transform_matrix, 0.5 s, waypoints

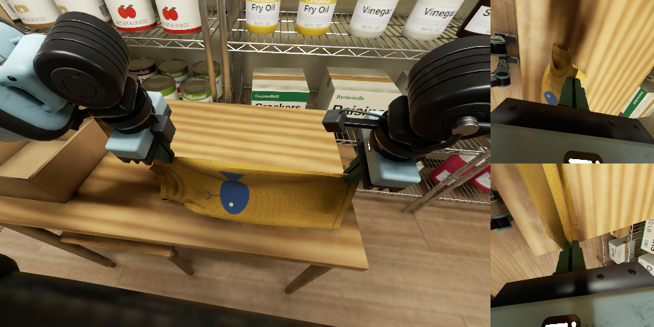R 452 -163 955, 24 1 -97, 97 1 24, 3. L 445 207 962, 24 1 -97, 97 1 24, 3. Base. Head 8 50. Camera 208 11 1251, 64 9 -77, 14 -99 0
right matrix: -0.012 0.970 0.244 0.452 1.000 0.011 0.005 -0.163 0.002 0.244 -0.970 0.955; gripper: 0.003
left matrix: -0.011 0.971 0.240 0.445 1.000 0.010 0.006 0.207 0.004 0.240 -0.971 0.962; gripper: 0.003
base: 0.000 0.000 0.000
head: 0.140 0.874

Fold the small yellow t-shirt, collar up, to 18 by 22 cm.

right matrix: -0.012 0.986 0.166 0.485 1.000 0.011 0.003 -0.162 0.001 0.166 -0.986 0.926; gripper: 0.001
left matrix: -0.011 0.986 0.166 0.477 1.000 0.010 0.007 0.208 0.005 0.166 -0.986 0.930; gripper: 0.001
